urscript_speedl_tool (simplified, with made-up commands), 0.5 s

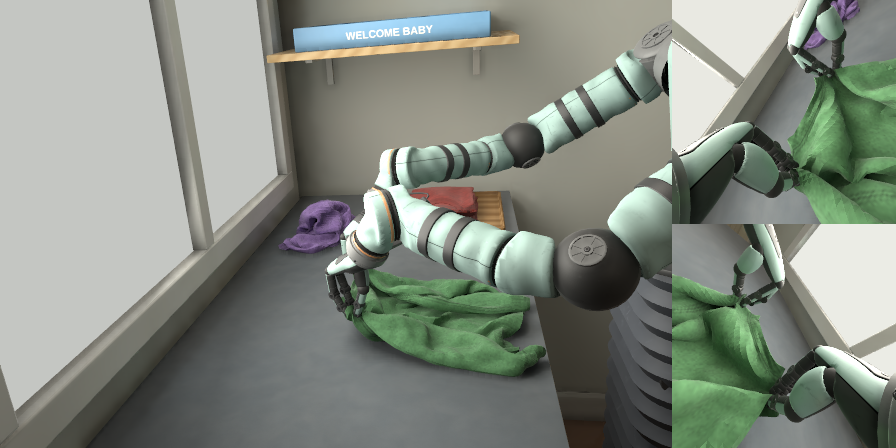R 7 444 1032, -5 100 -2, -91 -6 -41, 0, tips 12 27 104, 17 37 103, 6 38 104. L -17 446 876, 0 100 0, 81 0 -59, 0, tips 13 -26 104, 18 -38 104, 5 -39 105. Base. Camera 1290, -3 32 95, 100 9 0

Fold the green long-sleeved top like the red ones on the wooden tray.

right: speedl(in_tool([-0.039, 0.050, 0.068, -0.02, 0.00, 0.01]), a=5)
right: rq_move(255)
right: set_thumb([0.000, 0.000, 0.000])
right: set_index([0.000, 0.000, 0.000])
right: set_middle([0.000, 0.000, 0.000])
left: speedl(in_tool([-0.027, -0.062, 0.066, 0.00, 0.00, 0.00]), a=5)
left: rq_move(255)
left: set_thumb([0.000, 0.000, 0.000])
left: set_index([0.000, 0.000, 0.000])
left: set_middle([0.000, 0.000, 0.000])
set_base([0.000, 0.000, 0.000])
